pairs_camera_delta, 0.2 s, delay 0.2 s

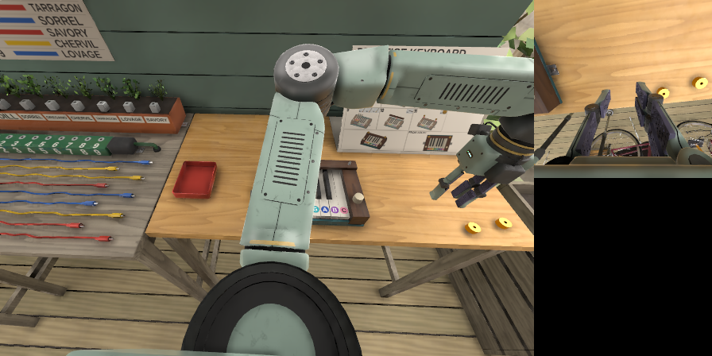R 415 36 481, -1 62 78, 99 13 -10, 40. Base. Camera 495, 0 -62 -78

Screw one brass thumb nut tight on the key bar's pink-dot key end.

position x=+83 y=+47 z=-3 rotation rx=+0.2 ry=-15.0 rz=-19.7 | base forward=+0 left=+0 turn_left=+0.0
